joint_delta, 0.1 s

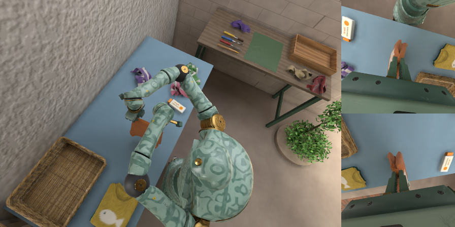R joints 125 39 -97 101 -108 116 32, 482 -180 304, 0 0 -100, -17 -98 0, 7. L joints 124 -14 -85 82 150 -112 124, 340 -153 307, 0 0 -100, 17 99 0, 8. Torso joints 275. Base. Camera 303 149 1148, 1 -44 -90, -96 -26 12

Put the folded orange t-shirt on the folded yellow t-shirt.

R500495500497500501502499 L499506501507499502500498 B501518500
